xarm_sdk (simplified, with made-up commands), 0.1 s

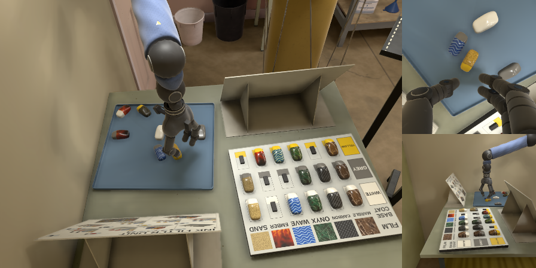R 759 -619 79, -1 1 -100, -79 61 1, 40, tips 0 -32 177, 15 30 178, -15 31 178. Base. Camera 1342 -519 886, -61 -4 -79, 2 100 -6
arm.set_servo_cartesian([759.1, -618.6, 79.0, 179.5, 0.1, -128.0])
arm.set_gripper_position(221)
arm.move_thumb(0.0, -31.7, 176.6)
arm.move_index(15.2, 30.1, 177.6)
arm.move_middle(-15.2, 30.7, 178.4)
base.move(0.0, 0.0, 0.0)

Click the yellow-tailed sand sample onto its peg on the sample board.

arm.set_servo_cartesian([739.3, -639.1, 71.0, 179.8, -0.2, -143.7])
arm.set_gripper_position(224)
arm.move_thumb(0.0, -31.4, 176.1)
arm.move_index(15.2, 29.7, 177.7)
arm.move_middle(-15.2, 31.1, 178.5)
base.move(0.0, 0.1, 0.0)
